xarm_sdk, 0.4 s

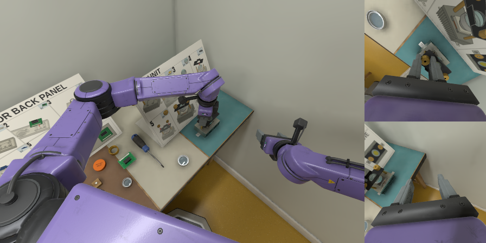R 500 -188 143, 76 10 -64, 13 -99 0, 62. L 519 62 100, 0 0 -100, 99 15 0, 23. Base. Head 18 56. Camera 118 22 674, 53 17 -83, 31 -95 0
right.set_servo_cartesian([499.9, -187.6, 143.3, -179.9, -50.1, 7.3])
right.set_gripper_position(561)
left.set_servo_cartesian([519.2, 62.2, 100.4, -180.0, 0.0, 98.8])
left.set_gripper_position(204)
base.move(0.0, 0.0, 0.0)
head.move(18.1, 55.9)

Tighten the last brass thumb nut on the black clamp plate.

right.set_servo_cartesian([499.9, -187.8, 143.2, -179.8, -50.1, 7.3])
left.set_servo_cartesian([518.4, 61.8, 100.2, -180.0, 0.1, 37.8])
left.set_gripper_position(120)
